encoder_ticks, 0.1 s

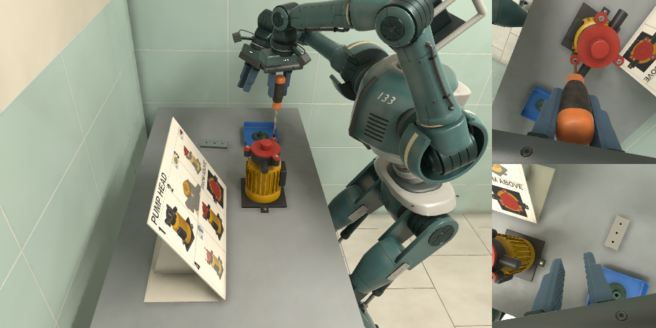R joints 107 78 -81 126 -84 87 29, 404 -288 279, 39 15 -91, 35 -94 -1, 24. L joints 154 -12 -123 82 -15 70 158, 344 -120 335, 2 -8 -100, 99 14 1, 29. Torso joints 324. Base. Camera 644 824 808, -18 -78 -59, -98 20 3
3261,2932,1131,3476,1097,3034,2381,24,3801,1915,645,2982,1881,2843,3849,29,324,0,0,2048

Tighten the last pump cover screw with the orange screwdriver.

3261,2931,1130,3474,1097,3034,2380,24,3721,1950,713,2973,1790,2878,3561,0,323,0,0,2048
